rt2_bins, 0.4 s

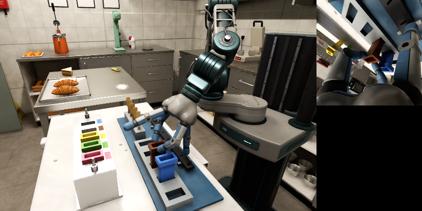R 530 26 965, 58 -9 -81, 16 99 0, 26, tips 0 -22 157, 116 0 145, 0 23 157, -116 0 145. Base. Camera 776 420 1297, -48 -77 -41, -85 53 0

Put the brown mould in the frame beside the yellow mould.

0 146 105 167 128 128 128 238 128 128 128 121 128 132 128 128 128 135 128 133 128 128 128
